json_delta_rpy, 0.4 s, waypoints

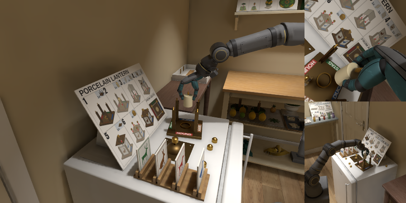R 580 307 151, 0 0 -100, 93 37 0, 31, tips 13 16 104, 18 60 106, 3 59 105. Base. Camera 197 963 459, 61 -68 -40, -75 -66 -3

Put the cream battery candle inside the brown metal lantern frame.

{"arm": {"position": {"x": 0.5, "y": 12.8, "z": -75.1}, "rotation": {"roll": 0.4, "pitch": -0.1, "yaw": 3.5}, "grip": 0.21, "thumb": {"thumb_x": 1.0, "thumb_y": 13.8, "thumb_z": -2.9}, "index": {"index_x": -0.5, "index_y": -10.0, "index_z": -2.1}, "middle": {"middle_x": 0.2, "middle_y": -3.9, "middle_z": -1.1}}}
